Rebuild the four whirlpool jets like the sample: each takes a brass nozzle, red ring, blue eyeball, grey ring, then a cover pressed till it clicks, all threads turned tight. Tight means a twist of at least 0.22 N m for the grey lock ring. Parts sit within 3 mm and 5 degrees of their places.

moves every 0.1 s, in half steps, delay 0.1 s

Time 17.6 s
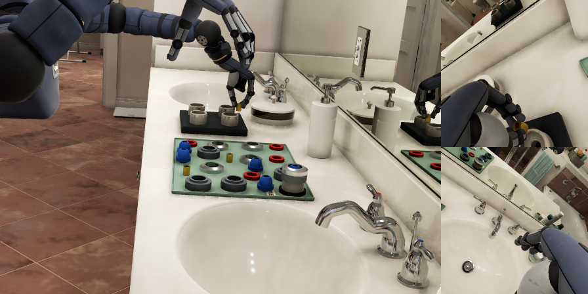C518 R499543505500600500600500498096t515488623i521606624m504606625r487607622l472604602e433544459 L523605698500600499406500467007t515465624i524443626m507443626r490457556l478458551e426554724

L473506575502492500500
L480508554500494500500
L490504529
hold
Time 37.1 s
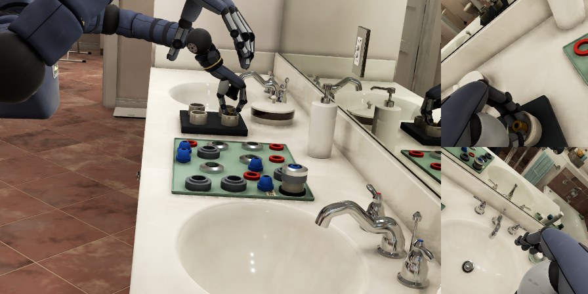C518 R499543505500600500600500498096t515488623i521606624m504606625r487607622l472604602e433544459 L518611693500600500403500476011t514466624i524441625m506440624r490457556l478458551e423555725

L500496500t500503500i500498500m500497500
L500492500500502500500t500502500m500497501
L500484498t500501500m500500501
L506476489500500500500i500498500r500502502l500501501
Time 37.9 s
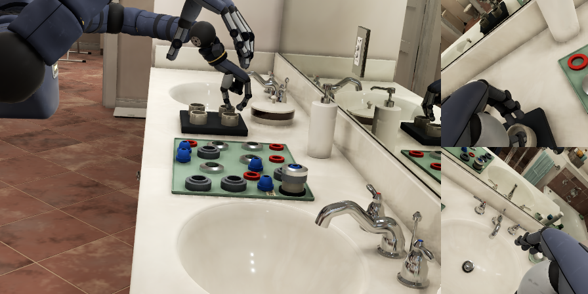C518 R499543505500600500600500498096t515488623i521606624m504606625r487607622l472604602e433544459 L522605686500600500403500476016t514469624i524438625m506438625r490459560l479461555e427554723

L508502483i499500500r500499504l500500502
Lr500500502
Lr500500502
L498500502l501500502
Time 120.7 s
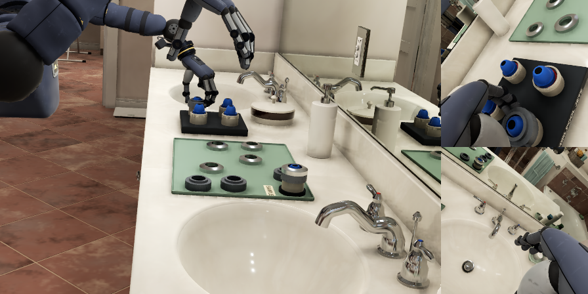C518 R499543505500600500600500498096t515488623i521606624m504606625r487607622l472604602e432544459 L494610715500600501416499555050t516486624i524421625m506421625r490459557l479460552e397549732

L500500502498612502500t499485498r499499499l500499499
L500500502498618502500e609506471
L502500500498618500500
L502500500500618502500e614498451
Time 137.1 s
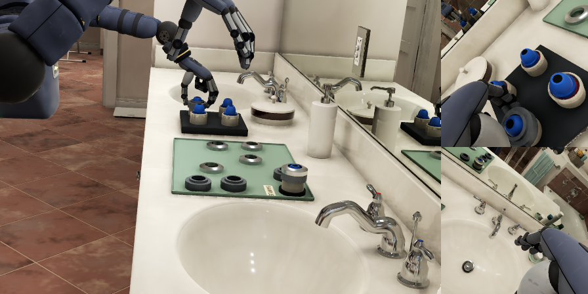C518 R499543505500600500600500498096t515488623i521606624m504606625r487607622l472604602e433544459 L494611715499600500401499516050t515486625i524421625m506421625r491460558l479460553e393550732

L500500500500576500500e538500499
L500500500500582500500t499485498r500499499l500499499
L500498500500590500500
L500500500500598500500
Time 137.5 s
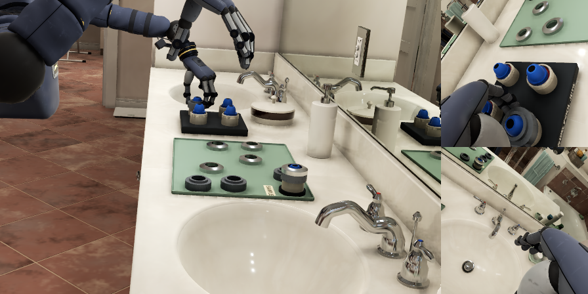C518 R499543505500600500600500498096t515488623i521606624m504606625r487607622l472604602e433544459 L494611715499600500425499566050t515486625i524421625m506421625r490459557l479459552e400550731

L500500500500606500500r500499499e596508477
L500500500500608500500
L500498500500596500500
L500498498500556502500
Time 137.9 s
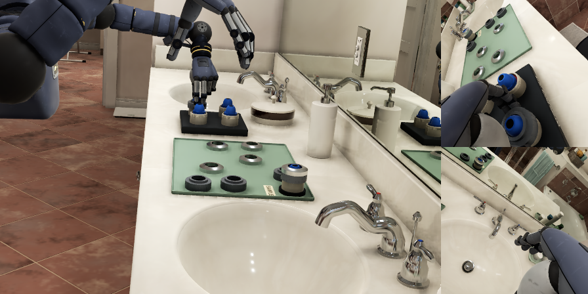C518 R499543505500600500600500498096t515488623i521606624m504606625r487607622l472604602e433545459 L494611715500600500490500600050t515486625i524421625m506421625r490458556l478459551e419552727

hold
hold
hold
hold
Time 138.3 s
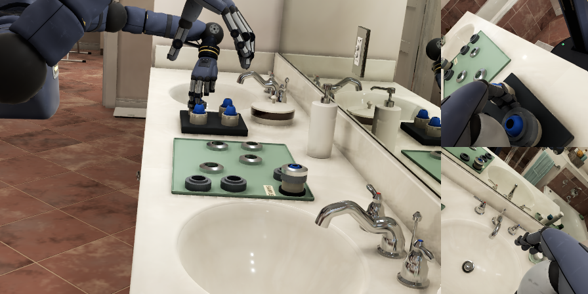C518 R499543505500600500600500498096t515488623i521606624m504606625r487607622l472604602e433545459 L494611715500600500515500599050t515486625i524421625m506421625r490458556l478459551e426553724

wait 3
Lt500490499i500505500m500505499
L500496498500492500500t500498500i500501500m500501500
L502498498500454500500t500501500i500499500m500499500e455490518
Re496498499 L502498498500410498500t500502500i500497500m500497500
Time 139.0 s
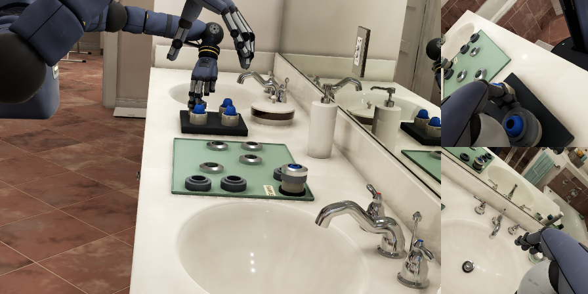C518 R499543505500600500600500498096t515488623i521606624m504606625r487607622l472604602e433545459 L494611715499600500512500599051t515487625i524421625m506421625r490458556l478459551e425553724

L498498500500388500500t500502500i500496500m500496500
L496498501500386500500
L496500501500396498500t501501500
L500500500500408498500t501500500r500502502l500501502
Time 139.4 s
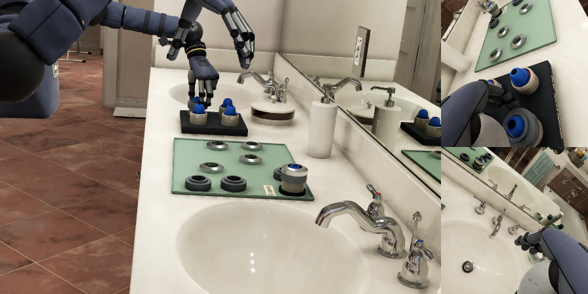C518 R499543505500600500600500498096t515488623i521606624m504606625r487607622l472604602e433544459 L494611715499600501443499582058t514490625i524418625m506417625r490458556l478459551e407550730

L502500498498418498500r500502506l500501503
L500500498498424498500l500501503
L498500500500426500500t500499500l501501505
L500500500500426500500r500500502
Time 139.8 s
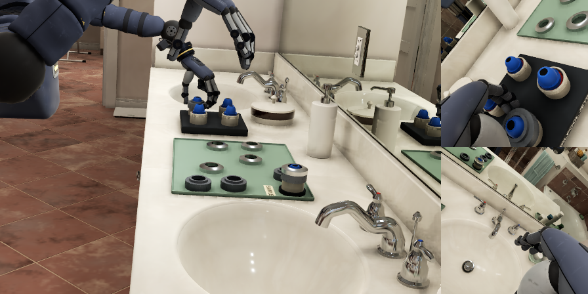C518 R499543505500600500600500498096t515488623i521606624m504606625r487607622l472604602e433544459 L494611714500600500405500533059t515490625i524417625m506417625r490460561l478460554e394549732

L500500500500424500500r500500502l501501504
L500500502500422500500r500500502l500500502
L502500502500420500500r500500502l500500502
L502500500500406500500r500500502l500500501
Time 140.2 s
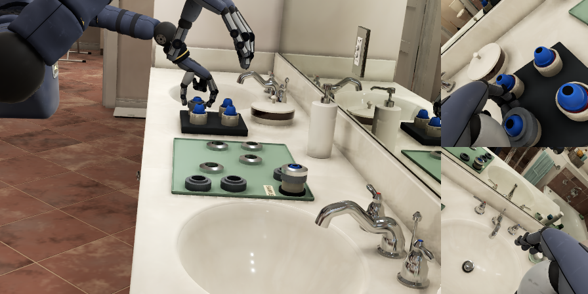C518 R499543505500600500600500498096t515488623i521606624m504606625r487607622l472604602e433544459 L494611714500600500402499478058t515490625i524417625m506417625r490460564l479461558e394549732

L502500500500392500500r500500502
L502500500502384500500
L502500500502382502500e606506476
L500500500500384502500
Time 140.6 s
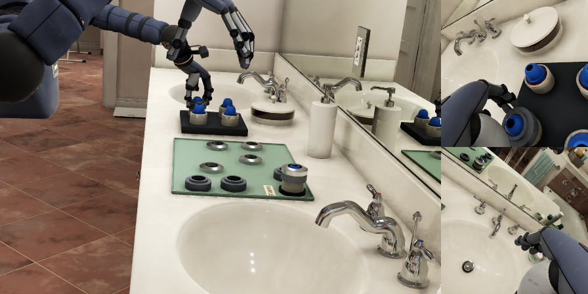C518 R499543505500600500600500498096t515488623i521606624m504606625r487607622l472604602e433544459 L494611715500600499444500417058t515490625i524417625m506417625r490460566l479461559e408551730

L500500500502392502500e589504468
L498502500502430502500
hold
hold
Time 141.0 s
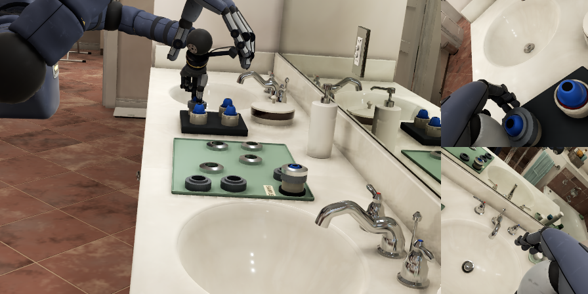C518 R499543505500600500600500498096t515488623i521606624m504606625r487607622l472604602e433544459 L494611714501600500513500401058t515490625i524417625m506417625r490460566l479461559e425552724

hold
hold
hold
hold
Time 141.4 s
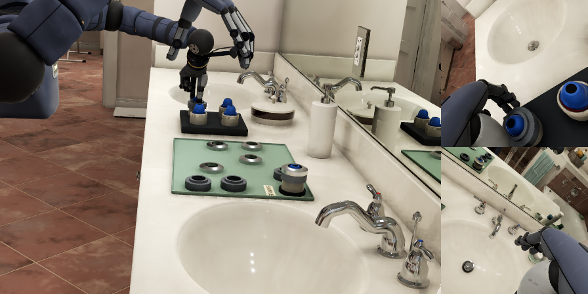C518 R499543505500600500600500498096t515488623i521606624m504606625r487607622l472604602e433544459 L494611715500600500514500401058t515490625i524417625m506417625r490460566l479461559e426552724

L500500500
L500500502
hold
hold
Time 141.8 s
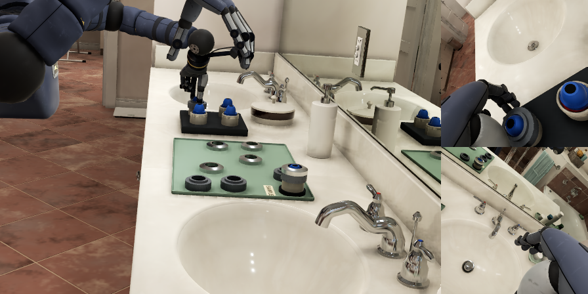C518 R499543505500600500600500498096t515488623i521606624m504606625r487607622l472604602e433544459 L494611715500600500514500401058t515490625i524417625m506417625r490460566l479461559e426552724

hold
Lt500495500i500505500m500505500
L500500500500502500500
L500500500500516500500i500505500m500505500
L500500500500530500500t500499500i499501500m500501500
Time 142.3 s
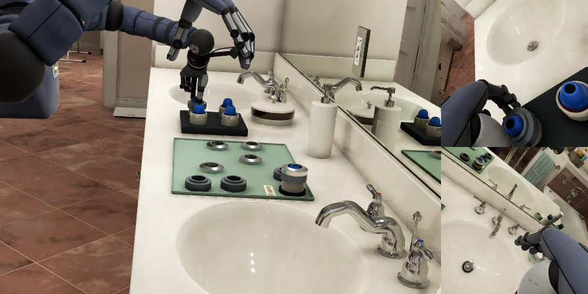C518 R499543505500600500600500498096t515488623i521606624m504606625r487607622l472604602e433544459 L494611715500600500513500401053t515488625i524420625m506420626r490460566l479461559e426552724

L498500500500536500500t500489499i499505500m500505499r500500499l500500499
L500500500500538500500t501478497i499510499m500510498r500500497l500500497
L500500500500538500500t501472494i499514498m500513496l501500497
L500500500500536500500r500500497
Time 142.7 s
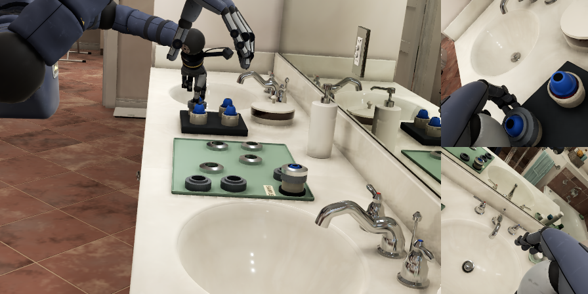C518 R499543505500600500600500498096t515488623i521606624m504606625r487607622l472604602e433544459 L494611715500600500486500401050t516486625i524421626m506421625r490460564l479461558e420552726

L500500500500536500500t501471493i498515497m500515496r500500497l501499498
L500500500498538500500l500500498
L500500500498538500500t501472494r500500497l500500498
L500500500500538500500r500500497l500500498
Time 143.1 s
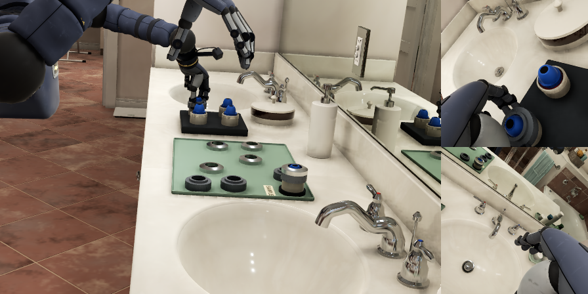C518 R499543505500600500600500498096t515488623i521606624m504606625r487607622l472604602e433544459 L494611715500600500459500409049t515486624i524422625m505422625r490460561l479460555e413551729

L500500500500538498500
L500500500500538498500r500499497l500499498
L500500500500538500500
L500500500500538500500
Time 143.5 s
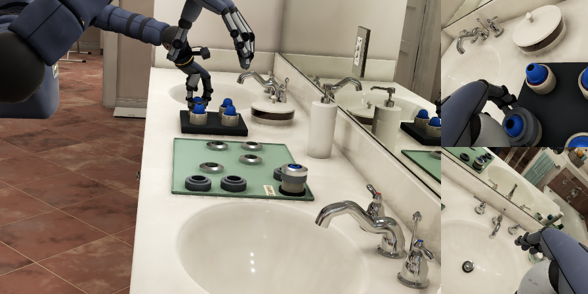C518 R499543505500600500600500498096t515488623i521606624m504606625r487607622l472604602e433544459 L494611715500600500435500424049t515486624i524422625m505422625r490460558l479460553e406551730

L500500500500536500500i499514498r499499499l500499499
L500500500500536500500
L500500500498538500500
L500500500498538500500r500498499
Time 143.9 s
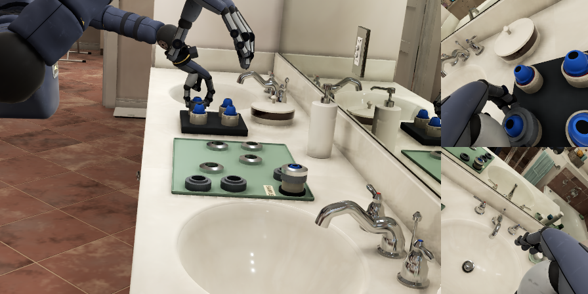C518 R499543505500600500600500498096t515488623i521606624m504606625r487607622l472604602e433544459 L494611715500600500417500445049t516486624i524422625m505422625r490459557l478459552e400551731

L500500500500538500500
L500500500500538500500
L500500500500538500500t499471494m501514497
L500500500500536498500
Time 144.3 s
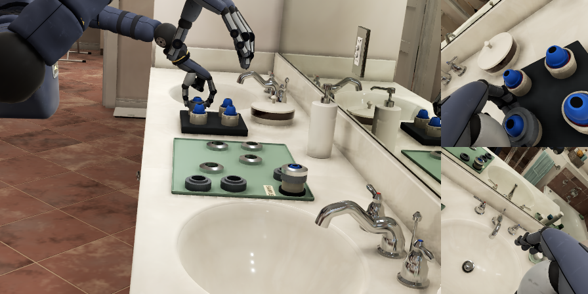C518 R499543505500600500600500498096t515488623i521606624m504606625r487607622l472604602e433544459 L494611715500600500405500470049t517486625i524422625m505422625r490457556l478459551e395550732

L500500498500528498500
L500500498500520500500
L500500498500516500500
L500500498500514500500t497471493
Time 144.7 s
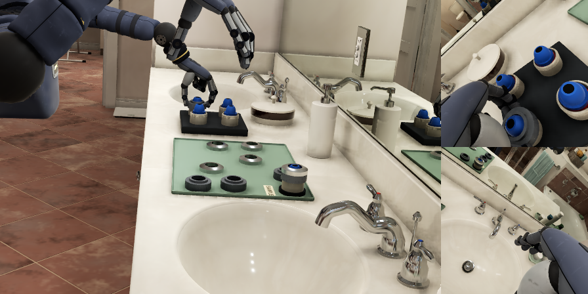C518 R499543505500600500600500498096t515488623i521606624m504606625r487607622l472604602e433544459 L494611715500600500401500488049t517486625i524422625m505422625r490457556l478459551e393550732

L500500498500514500500
L500500498500516500500
L500500498500524500500t495471493
L500500498500532500500
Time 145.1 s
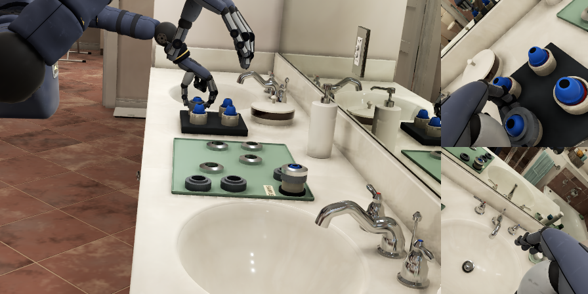C518 R499543505500600500600500498096t515488623i521606624m504606625r487607622l472604602e433544459 L494611715500600500400500498049t518486625i524422625m505422625r490457556l478459551e392550732

L500500498498530500500
L500500500500496500500
hold
Lt493471493
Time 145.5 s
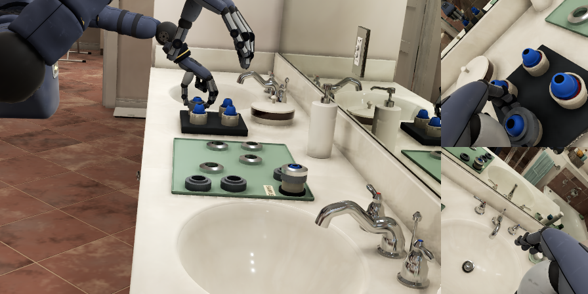C518 R499543505500600500600500498096t515488623i521606624m504606625r487607622l472604602e433544459 L494611715500600500400500505049t517486624i524422625m505422625r490457556l478459551e392550732

hold
hold
L500498500500516500500
L500498500500530500500
L500498500500534500500
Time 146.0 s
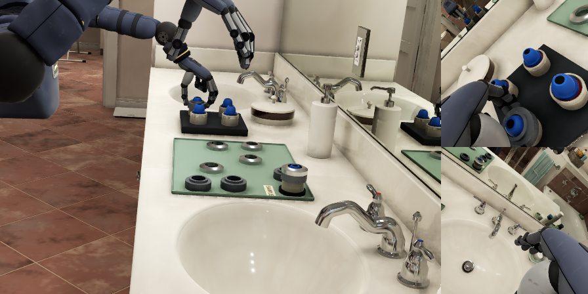C518 R499543505500600500600500498096t515488623i521606624m504606625r487607622l472604602e433544459 L494611715500600500400500508049t517486624i524422625m505422626r490457556l478459551e392550732

L500498498500532500500
L501498496500522500500
L501498496500512500500t491471493m502513496
hold
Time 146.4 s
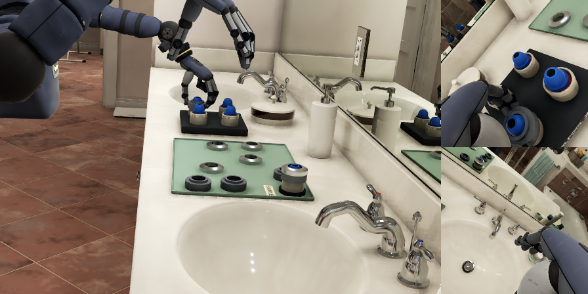C518 R499543505500600500600500498096t515488623i521606624m504606625r487607622l472604602e433544459 L494611715500600500404500526049t519486625i523421626m505423626r490457556l478459551e393550732

Lt489471493
Lt493478496i500511499m501510498
Lt497493499i500504499m500504499
Lt501501500i500499500m499500500
L500500500500504502500t500502500i500497500m499498500
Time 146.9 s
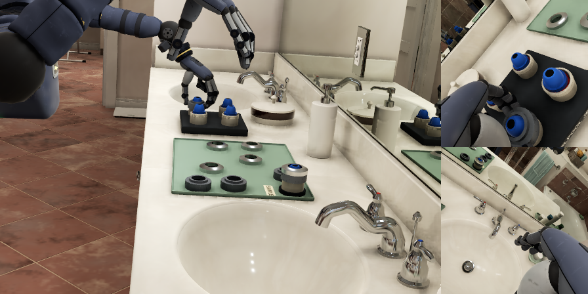C518 R499543505500600500600500498096t515488623i521606624m504606625r487607622l472604602e433544459 L494611715500600500404500528050t518487625i524422626m505422626r490457556l478459551e393550732

L498500500500504502500t500503500i500496500m500497500
L498500500500504500500t499503500i500495500m500496500
Lt498506500i500494500m501493500r500502503l500501502
L500500502500502500500t497504500i500496500r500503504l500502505
